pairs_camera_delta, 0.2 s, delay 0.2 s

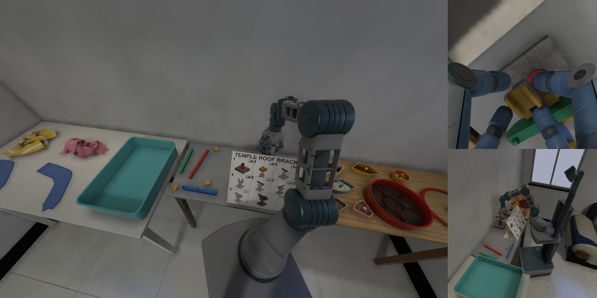R 252 11 845, 2 69 72, 5 -72 69, 43, tips 0 -31 157, 30 0 158, 0 31 157, -30 0 157. Base. Head -15 48. Camera 1553, 0 -67 -74

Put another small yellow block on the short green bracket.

position x=-12 y=-27 z=-26 rotation rx=+0.3 ry=-0.7 rz=-0.7 grip=-1 thumb thumb_x=+0 thumb_y=+0 thumb_z=+1 index index_x=+0 index_y=+0 index_z=-1 middle middle_x=+0 middle_y=-1 middle_z=+0 ring ring_x=-1 ring_y=+0 ring_z=-1 | base forward=+0 left=+0 turn_left=+0.0
